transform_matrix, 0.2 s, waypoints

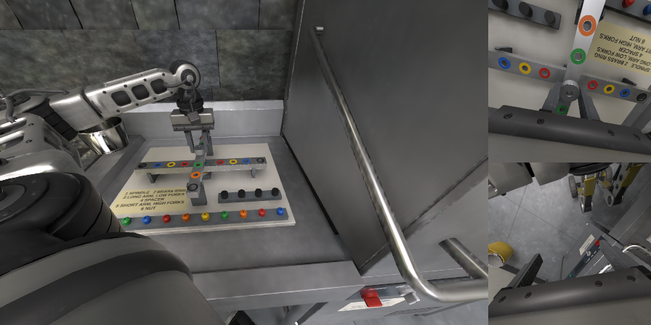R 210 -280 297, 0 0 -100, 0 100 0, 110. L 349 446 134, 0 0 -100, -72 69 0, 33. Base. Head 40 38. Camera 106 55 418, 60 51 -62, 64 -77 0
right matrix: -1.000 0.000 0.001 0.210 0.000 1.000 0.001 -0.280 -0.001 0.001 -1.000 0.297; gripper: 0.110
left matrix: -0.693 -0.721 -0.002 0.349 -0.721 0.693 -0.002 0.446 0.003 0.000 -1.000 0.134; gripper: 0.033
base: 0.000 0.000 0.000
head: 0.699 0.664

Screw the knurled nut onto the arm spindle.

right matrix: -1.000 0.000 0.000 0.210 0.000 1.000 0.000 -0.280 0.000 0.000 -1.000 0.297
left matrix: -0.923 -0.384 -0.003 0.350 -0.384 0.923 -0.001 0.447 0.003 0.000 -1.000 0.132; gripper: 0.023
head: 0.697 0.664
